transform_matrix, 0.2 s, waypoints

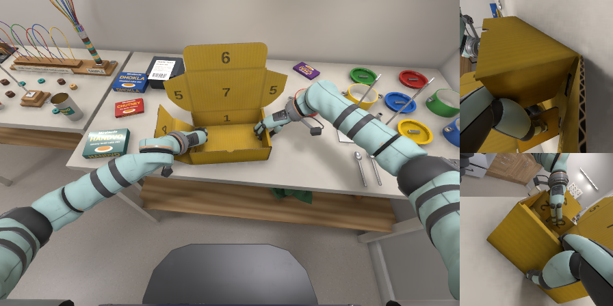R 514 -118 18, 0 14 -99, -2 99 14, 5, tips 12 38 103, 18 55 105, 4 56 105. L 518 110 32, 77 19 -61, -23 97 1, 0, tips 10 -32 104, 18 -42 105, 3 -42 105. Base. Head 0 52. Camera 120 0 551, 53 0 -85, 0 -100 0
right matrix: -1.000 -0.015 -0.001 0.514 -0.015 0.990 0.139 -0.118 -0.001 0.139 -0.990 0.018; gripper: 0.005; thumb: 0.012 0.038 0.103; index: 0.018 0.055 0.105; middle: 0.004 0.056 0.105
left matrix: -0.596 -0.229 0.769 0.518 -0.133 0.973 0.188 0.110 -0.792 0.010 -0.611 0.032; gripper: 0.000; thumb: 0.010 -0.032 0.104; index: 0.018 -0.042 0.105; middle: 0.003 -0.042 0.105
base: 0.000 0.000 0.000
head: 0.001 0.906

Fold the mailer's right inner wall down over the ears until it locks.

right matrix: -1.000 -0.016 -0.006 0.514 -0.017 0.991 0.136 -0.117 0.003 0.136 -0.991 0.012; gripper: 0.000; thumb: 0.014 0.049 0.099; index: 0.017 0.048 0.103; middle: 0.004 0.053 0.103
left matrix: -0.596 -0.228 0.770 0.519 -0.130 0.974 0.187 0.110 -0.792 0.012 -0.610 0.030; thumb: 0.010 -0.031 0.104; index: 0.018 -0.043 0.105; middle: 0.003 -0.043 0.105
